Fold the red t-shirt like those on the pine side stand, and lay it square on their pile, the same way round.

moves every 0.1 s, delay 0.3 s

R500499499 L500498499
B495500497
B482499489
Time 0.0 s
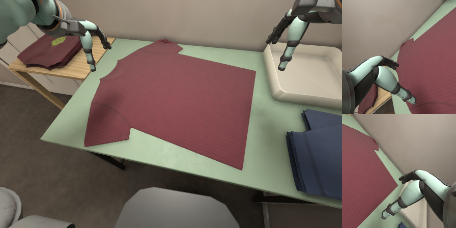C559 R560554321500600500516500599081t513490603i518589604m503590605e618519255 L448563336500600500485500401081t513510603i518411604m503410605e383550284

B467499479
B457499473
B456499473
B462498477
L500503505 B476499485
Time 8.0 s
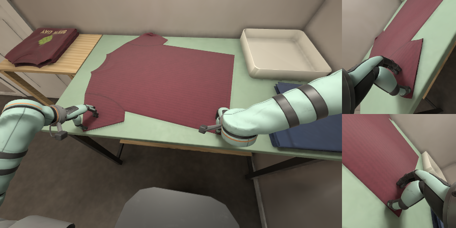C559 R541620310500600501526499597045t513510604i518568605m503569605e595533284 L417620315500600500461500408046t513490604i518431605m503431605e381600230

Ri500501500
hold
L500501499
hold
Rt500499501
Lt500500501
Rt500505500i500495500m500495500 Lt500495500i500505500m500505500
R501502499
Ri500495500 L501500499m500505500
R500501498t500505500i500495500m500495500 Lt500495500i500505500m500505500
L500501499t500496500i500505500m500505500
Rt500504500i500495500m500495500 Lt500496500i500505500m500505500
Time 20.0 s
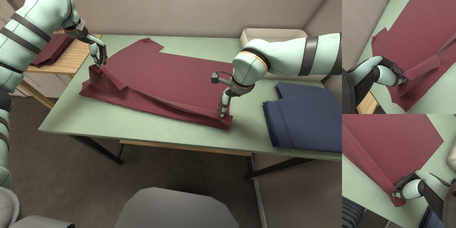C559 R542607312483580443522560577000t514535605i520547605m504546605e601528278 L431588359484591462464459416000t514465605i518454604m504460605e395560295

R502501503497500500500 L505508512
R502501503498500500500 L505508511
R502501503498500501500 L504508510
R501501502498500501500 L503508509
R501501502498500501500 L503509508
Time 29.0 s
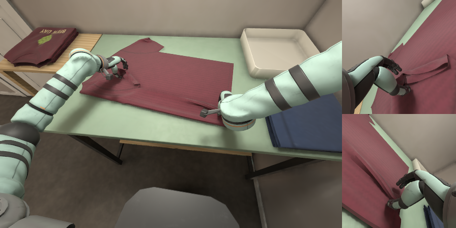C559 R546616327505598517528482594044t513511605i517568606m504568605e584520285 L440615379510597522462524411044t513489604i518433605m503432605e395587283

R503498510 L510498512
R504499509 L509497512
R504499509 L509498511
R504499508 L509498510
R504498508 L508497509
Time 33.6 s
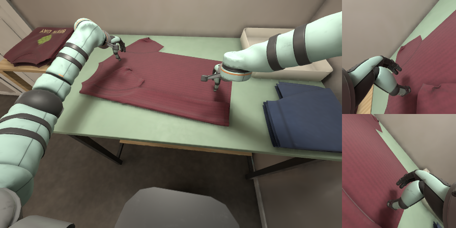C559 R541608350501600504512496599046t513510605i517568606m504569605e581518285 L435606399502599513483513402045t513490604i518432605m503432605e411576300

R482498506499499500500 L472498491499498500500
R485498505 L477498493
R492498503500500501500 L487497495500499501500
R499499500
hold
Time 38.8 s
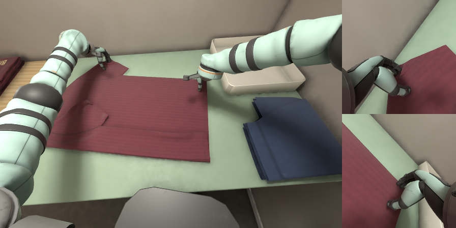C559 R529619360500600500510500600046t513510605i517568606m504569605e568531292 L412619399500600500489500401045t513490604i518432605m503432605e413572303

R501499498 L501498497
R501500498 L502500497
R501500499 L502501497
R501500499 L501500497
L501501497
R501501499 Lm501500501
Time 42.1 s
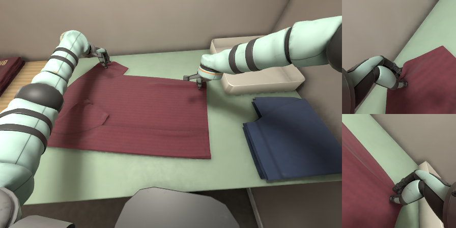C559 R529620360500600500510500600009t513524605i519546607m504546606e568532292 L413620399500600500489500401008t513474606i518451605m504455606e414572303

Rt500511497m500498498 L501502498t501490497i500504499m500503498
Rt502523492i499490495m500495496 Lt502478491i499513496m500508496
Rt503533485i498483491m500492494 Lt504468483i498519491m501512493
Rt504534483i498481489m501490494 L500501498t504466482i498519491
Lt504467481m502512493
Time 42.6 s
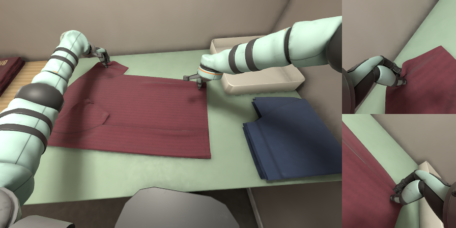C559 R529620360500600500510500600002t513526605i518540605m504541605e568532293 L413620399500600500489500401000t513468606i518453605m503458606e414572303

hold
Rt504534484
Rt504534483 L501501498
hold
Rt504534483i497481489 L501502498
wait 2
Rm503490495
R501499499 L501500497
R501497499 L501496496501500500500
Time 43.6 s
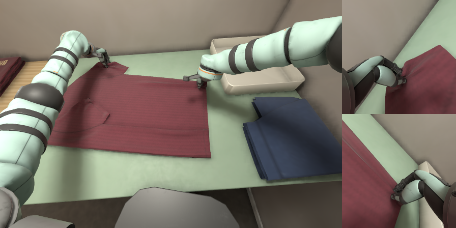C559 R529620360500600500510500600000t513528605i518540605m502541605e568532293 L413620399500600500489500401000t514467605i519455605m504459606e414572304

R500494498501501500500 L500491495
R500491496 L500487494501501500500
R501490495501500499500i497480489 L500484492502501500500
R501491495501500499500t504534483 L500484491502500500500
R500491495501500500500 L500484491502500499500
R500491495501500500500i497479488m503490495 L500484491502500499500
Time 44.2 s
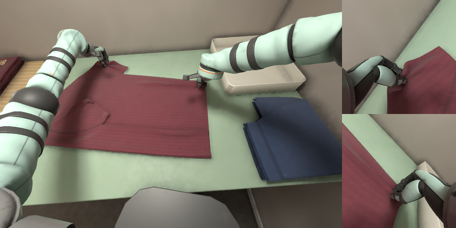C559 R529618359500600501510499599000t513529605i518540605m502540605e569530291 L413617397500600501488501401000t514467605i519455605m504459606e410573300

R500491495501500500500t504534483 L500483491502500500500
R501491494501500500500 L500483491502500500500
R501491493501500500500 L499484490502500500500
R500492493501500500500t504534482i497478487 L500485489502500499500
R500493494501500500500m503490494 L500486489502500499500
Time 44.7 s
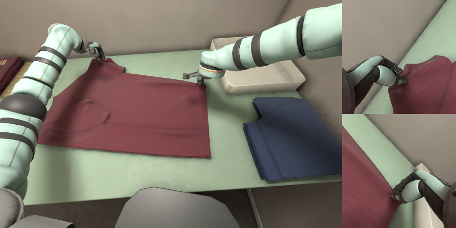C559 R529613357501600503510497599000t513530605i518541605m502539605e569525290 L412609394500600505488505401000t514467605i519455605m504459606e402575295

R500494494501500500500 L500487490
R500495494 L500488491501500500500
R501495495 L500490492501500500500
R501496496 L500493494501500500500
R500498498501500500500
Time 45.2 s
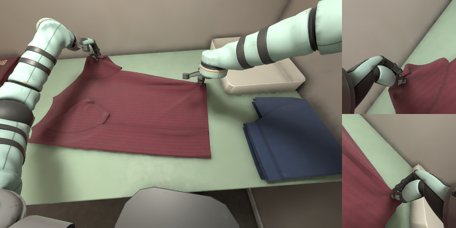C559 R528610355501600505510495599000t513530605i518541605m502539605e570522289 L412602389501600509488509401000t514467605i519455605m504459606e396574291

L501497498
R501499498
hold
hold
hold
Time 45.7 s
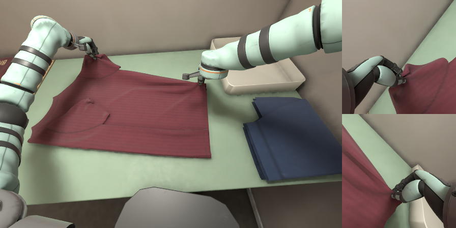C559 R528609354501600506510494599000t513530605i518541605m502539605e571521288 L411599387501599510488510401000t514467605i519455605m504459606e393574289

hold
L500499500
hold
hold
hold
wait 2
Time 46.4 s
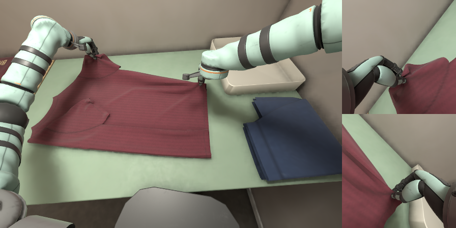C559 R528609353501600505510494599000t513530605i518541605m502539605e571521288 L411599387501599510488510401000t514467605i519455605m504459606e394574289

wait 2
R501497498 L501494496
R501496496 L500491492501500500500
R500495495 L500489490502500500500
R500495495 L500489489
R501495495 L500488488501500500500
R501496495 L499488488501500500500
R501495494 L499489487502500499500
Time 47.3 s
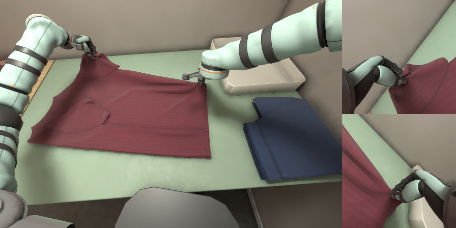C559 R528608352501600506510494599000t513530605i518541605m502539605e571519288 L411596385501599512488512401000t514467605i519455605m504459606e391574287

R501495494501500501500 L499489486
R500495494 L500489485502500500500
R500496493 L500489484502500500500
R500496493500499500500 L499490483502500500500
R500496492501499500500 L499492482502500500500
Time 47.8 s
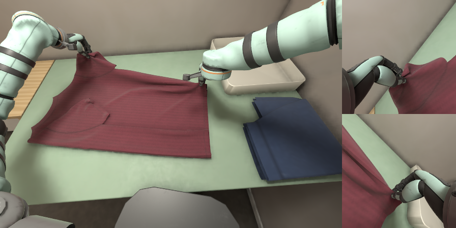C559 R528606350500600506510494599000t513530605i518541605m502539605e572517287 L410591378502599515488515402000t514467605i519455605m504459606e386572282

R500497492 L498493481502500499500
R500497492501500500500 L498493480
R500497492 L498493479502501500500
R500497491501499500500 L498494478502501500500
R500497491502499500500 L498495477502501500500
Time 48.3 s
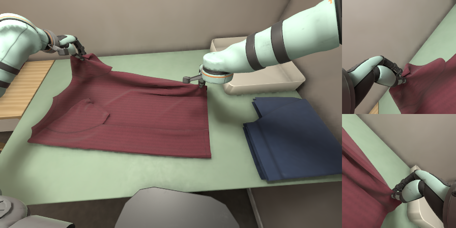C559 R527605347500600507510493599000t513530605i518541605m502539605e573516286 L409587369502598519489519403000t514467605i519455605m504459606e379570273

R500498491 L499495477502501500500
R500498491501499500500 L499496478502501499500
R500499491 L498499478502501499500
R500500491 L498501478502500500500
R500499492 L498503478502500500500
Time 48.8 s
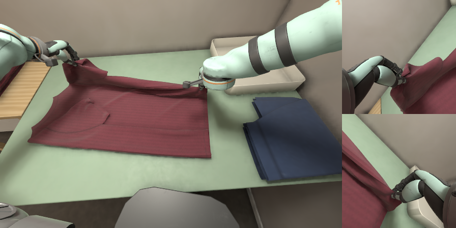C559 R527604343500600510508490599000t513530605i518541605m502539605e574514285 L408585357503597524487524404000t514467605i519455605m504459606e372567262

R500500492501499500500 L498505478
R500501491 L498507479502501500500
R501501491 L499508480502501500500
R500501492 L499509480501500500500
R500502492 L499510481501500500500
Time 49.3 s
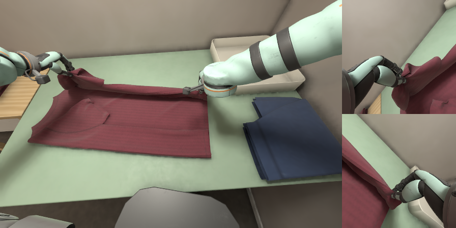C559 R526605338500599511507489599000t513530605i518541605m502539605e574513285 L406587346504596527486528405000t514467605i519455605m504459606e369570249

R500502492501499500500 L499510482502501500500e504517482
R500502492 L499509483e505518483
R500502492 L499509485501500499500e504513484
R500502493 L499510486e504510485
R501502493 L499510486501501500500
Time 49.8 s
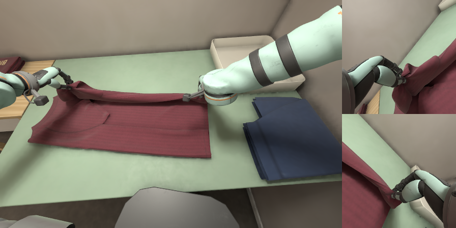C559 R526606335500599512506488599000t513530605i518541605m502539605e574513285 L405593336504595531485531406000t514467605i519455605m504459606e369578237

R501502493501499500500 L500510487
R500503494 L499511489
R500503494 L500510490
R500502494 L500510490501501500500
R500501495 L500510491
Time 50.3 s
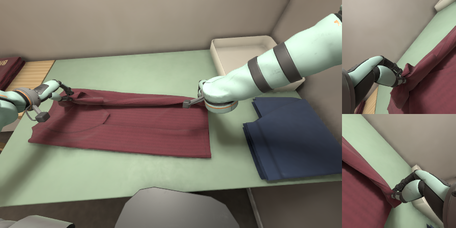C559 R526608331500599513505487599000t513530605i518541605m502539605e574514285 L404600329505594532485533407000t514467605i519455605m504459606e372585228

R500502495501499500500 L500509492
R501502495 L500508493
R501501496 L500507494
L500503495501500500500
hold
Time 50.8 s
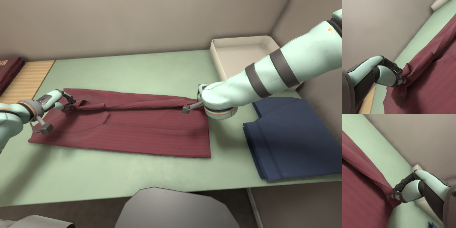C559 R525610329500599514504486599000t513530605i518541605m502539605e573515286 L404606325506594533484534407000t514467605i519455605m504459606e375589221

L501498499500500500500
hold
hold
hold
hold
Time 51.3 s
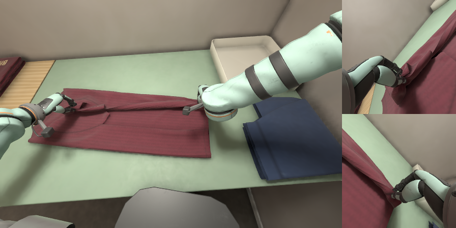C559 R525611328500599514504486599000t513530605i518541605m502539605e573516286 L404608324506594534484534407000t514467605i519455605m504459606e376590219

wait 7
R501501499 L500501498
R501504500 L500504496
R501506501 L500506495
R501507501 L500507495
R501506500 L500506496
R501504500 L500504496
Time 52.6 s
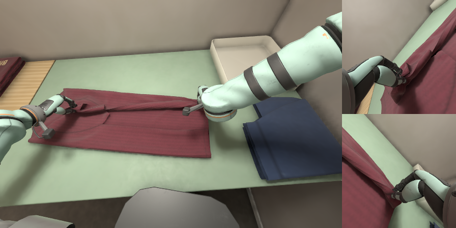C559 R525612329500599514504486599000t513530605i518541605m502539605e573517287 L404610323506594534484534407000t514467605i519455605m504459606e376591218

R501502500 L501502497
hold
hold
hold
Rt503531485i497480489m502492495 L500498499499500500500t503470484i497515492m501510494
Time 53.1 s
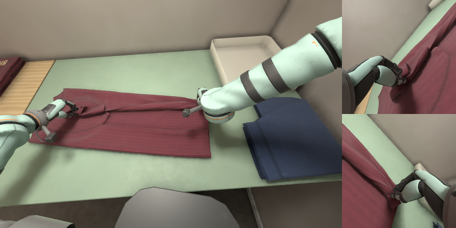C559 R526615330500599514504486599000t513530605i518541605m502539605e573520288 L404613321506594534484534407000t514467605i519455605m504459606e378592215

R500498498t501514495i499497498m501504499 Lt501488494i498502498m500497498
R500498498499500499500t499490500i500517501m500518501 L501497498498500501500t499512499i498485500m500482500
Rt499479500i500523501m500525500 L501497497497500501500t498523500i498481501m500476501
R501498498499500500500t500476500i500525499m500523500 L500497498t499527500i499478500m501481500
R501497498498500501500t500486500i500515499 L500497498498500500500t499516500i500488500m501487499
Rt500496499i500506499m500505499 L501497498497500501500t500506500m501493500
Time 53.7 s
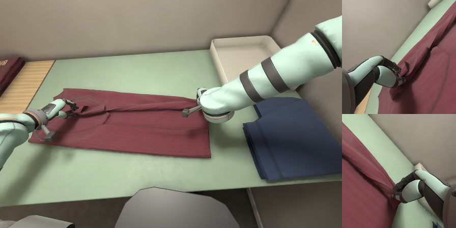C559 R525615329501599513504487599008t513529604i518549606m503550606e572519288 L403613321505595531484532406007t514469603i518448605m503450605e377591216

R500498498499500500500m500501500 L501497498496500501500
R500498498498501500500i500499500 L500497498
R500498498 L500497498497501500500t500499500
R501498498499500500500 L501497497497501501500
R501498498 L501497498498500501500
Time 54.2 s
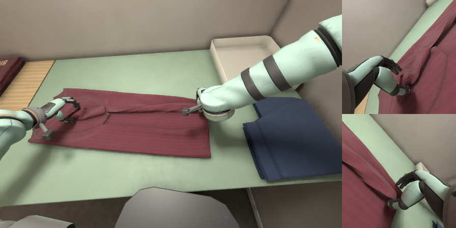C559 R525615329501600510505490599044t513511604i518568605m503568605e573519288 L403612320504597526484526405045t513490604i518432605m503432605e375588218

R501498498499500500500 L500497498498500500500
L500498498498500500500
R501498499
hold
hold
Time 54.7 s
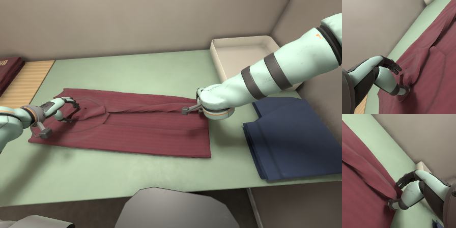C559 R525615328501600508505492600044t513511604i518567605m503568605e573518287 L403612319504598521483521404044t513489604i518432605m503432605e373585219

R500497500497500500500 L503497503497500501500
R499496501495500500500 L505496507494500501500
R498496502494500500500 L506496509493500501500e493489525
R497496502494500501500 L505495508492500502500e493487526
R497496501494499501500 L505496507491499502500
R497497500494500500500 L506496507491499502500
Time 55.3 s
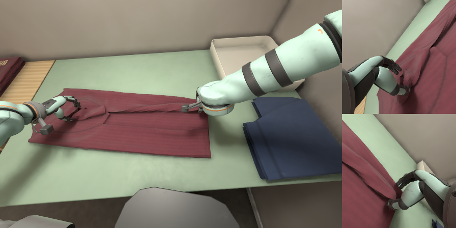C559 R525614328501600504505496600044t513511604i518567605m503568605e573517287 L404612321503599516483516403044t513489604i518432605m503432605e371582224

R497498499493500500500e495497500 L506497505490500502500
R496498499493500501500 L505498504489500502500
R495499498493500501500 L504500502488500502500
R496502495493500500500 L504502500487500502500
R496503491494500500500 L504503498489500502500
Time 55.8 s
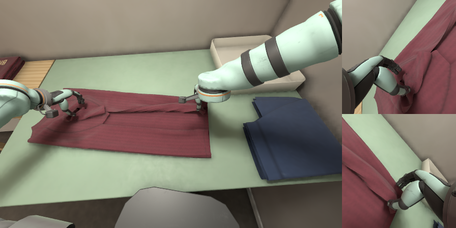C559 R523613329500600491505509599044t513511604i518567605m503568605e572516287 L407611325499600498483498401044t513489604i518432605m503432605e367572238

R497503489496500501500 L503503495492500501500
R498501489 L502501492496500500500
R499500489 L502499489
R499499490 L502498487
R499499491 L502499485
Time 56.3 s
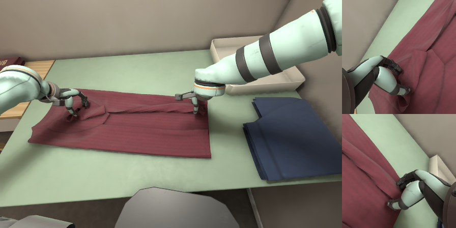C559 R520614325499598479505521598044t513511604i518567605m503568605e570517287 L408613324496597477484477404044t513489604i518432605m503432605e367562248

R500499491 L502499484
R501499491 L502498483
R501499491 L503498482
R500499492 L503498482
R500499491 L502498482
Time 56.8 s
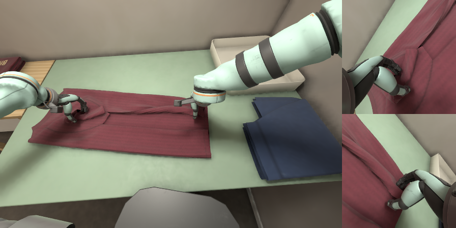C559 R519615321499598479505521598044t513511604i518567605m503568605e570516287 L409614318496597476484476404044t513489604i518432605m503432605e366561243

R500499490 L503499483
R500499490 L503499484e500506489
R500499490 L502498485
R499499489 L502498486
R499498489499500500500 L502498486
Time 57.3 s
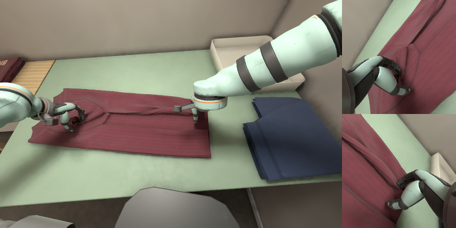C559 R519615316499598479505521598044t513511604i518567605m503568605e570515287 L410613308496597477484476404044t513489604i518432605m503432605e365562235

R500499490 L502498486
R500499490 L502498487
R500499490 L503499487
R500498489 L503499488
R500498490 L502498489
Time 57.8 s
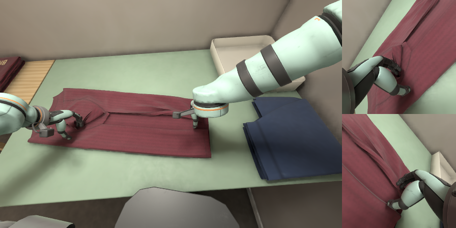C559 R518615311499598479505522598044t513511604i518567605m503568605e570514286 L411613301496597477484476404044t513489604i518432605m503432605e366564228

R500498491499500500500 L502498489
R500498491 L502499490
R500499492 L501499491
R499499492 L502498491
R499498493 L502498492
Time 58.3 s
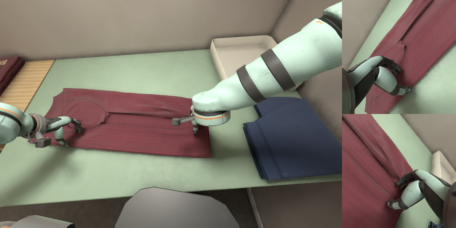C559 R518615306499598478505522597044t513511604i518567605m503568605e569514286 L412613295496597477484476404044t513489604i518432605m503432605e366565223

R500498496
hold
R501499499
hold
hold
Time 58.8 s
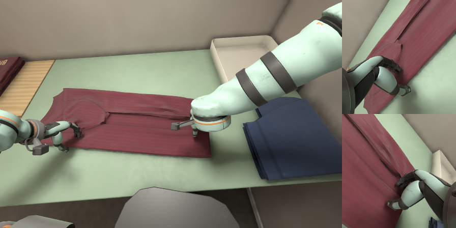C559 R517615303499597478505522597044t513511604i518567605m503568605e569513286 L412613291496597476484476404044t513489604i518432605m503432605e367566219

hold
R501489499501500500500 L500488500502500500500
R501478500503500500500e500483491 L500477502504500500500
R500474501504500500500 L500474504505500499500
R500473503504500500500 L500475506505500499500
R503474506504499500500 L501476508504500499500e498498506
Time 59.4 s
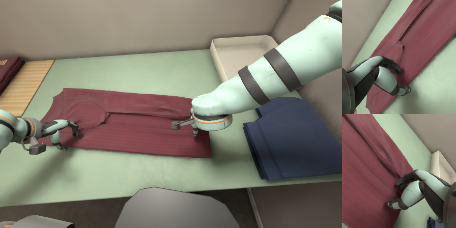C559 R517612303499598479505521598044t513511604i518567605m503568605e569512285 L412610292496598478484478404044t513489604i518432605m503432605e367565219

R506474508504499500500 L502477510505500499500
R510474511504500500500 L504478512505499499500
R514473514504500500500 L507477514505499500500
R519473516504500499500 L510478515505499500500
R523475519505499499500 L512480516505498499500
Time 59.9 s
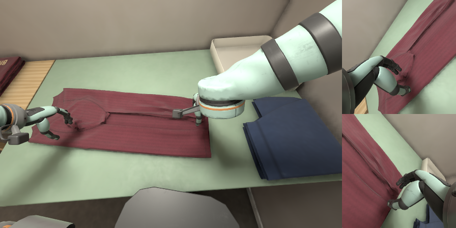C559 R519598307499599486504514599044t513511604i518567605m503568605e572502278 L413597297498599487484487402044t513489604i518432605m503432605e366563220

R527477522505499500500 L514482518504497499500
R531479524504500500500 L516484519504497500500
R534482526503499500500 L517487519504497500500
R535486526503499500500 L518489519503497499500
R535489526 L518491519502497500500
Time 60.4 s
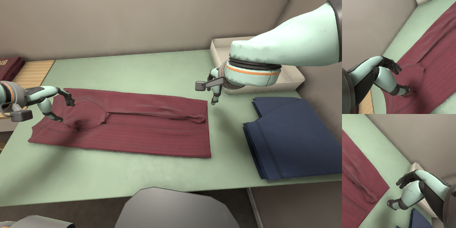C559 R531584318500600494503506600044t513511604i518567605m503568605e584496270 L419587307499600495488495401044t513489604i518432605m503432605e365554232

R534491525502499499500 L518494518502497500500
R530494522502499499500e518513498 L516496516502497500500
R526496518502500500500 L513496513501498500500
R516498510 L508497506
R505498502 L503498500
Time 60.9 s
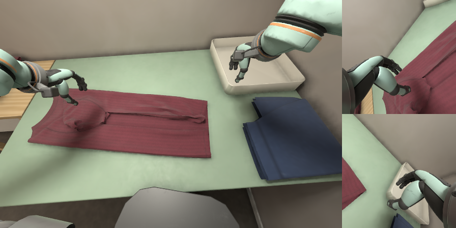C559 R549578333500600498501502600044t513511604i518567605m503568605e596499264 L428583318499600499494499400044t513489604i518432605m503432605e368538247

hold
hold
hold
hold
L501498499500499500500 B500500502
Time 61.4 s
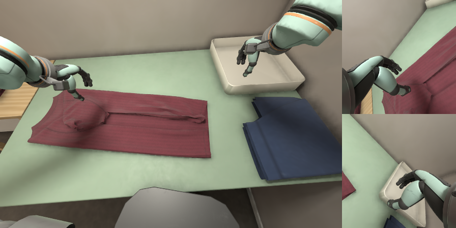C559 R555578337500600500501500600044t513511604i518567605m503568605e600502263 L431583321499600500495500400044t513489604i518432605m503432605e371531252

B500502509
R500498499 B499504519
B498506528
B497508537
B497510546
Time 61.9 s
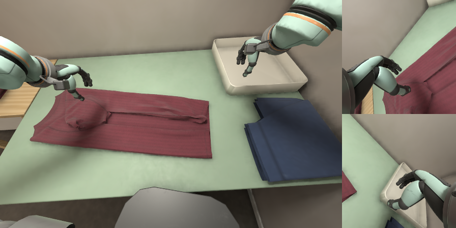C559 R555578337500600500501500600044t513511604i518567605m503568605e600502262 L431583321499600500496500400044t513489604i518432605m503432605e371531253

B497512554
B496513561
L499499499 B495514566
B495515571
B495515574
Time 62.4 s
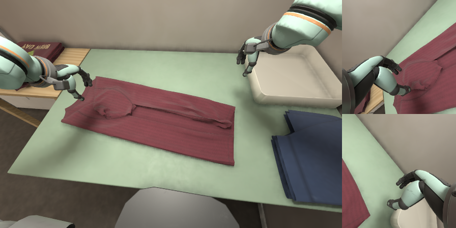C559 R555578337500600500501500600044t513511604i518567605m503568605e602502261 L431583321500600500496500400044t513489604i518432605m503432605e372531255

B495516577
B495517578
B494516578
B494516577
B495516573
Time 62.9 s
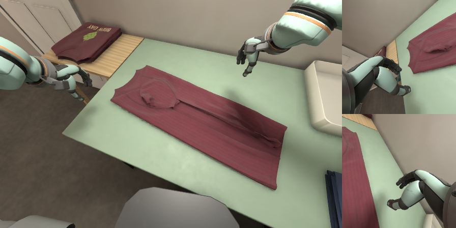C559 R555578337500600500501500600044t513511604i518567605m503568605e602502260 L431583321500600500496500400044t513489604i518432605m503432605e373531256

B495515569
B496513565
B496512559
B497511552
B497509544
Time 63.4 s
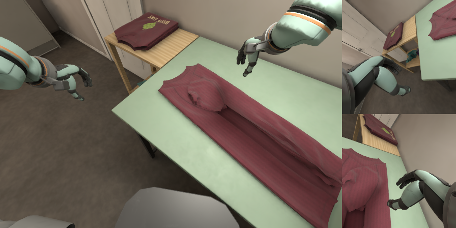C559 R555578337500600499501501600044t513511604i518567605m503568605e602502260 L431583321500600500495500400044t513489604i518432605m503432605e373531255

B498507535
B498506526
B499504517
hold
hold
